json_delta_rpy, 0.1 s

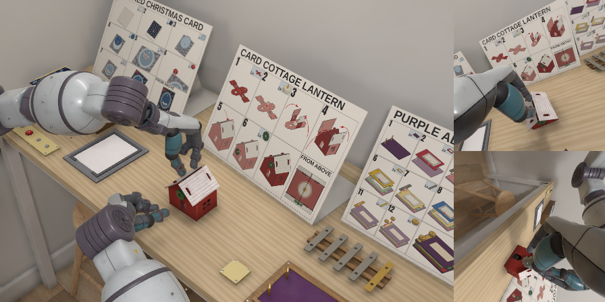R 664 0 82, 89 -4 -46, -4 99 -16, 3, tips 21 41 154, 24 75 155, 9 54 93. L 781 27 133, 2 -14 -99, -99 -12 0, 6, tips 21 -39 154, 24 -76 155, 9 -55 93. Base. Camera 150 -786 1006, 53 57 -63, 73 -68 0

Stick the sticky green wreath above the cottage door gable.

{"left": {"position": {"x": -0.5, "y": 6.6, "z": 11.0}, "grip": 0.06, "index": {"index_x": -0.6, "index_y": -1.3, "index_z": 0.9}}}
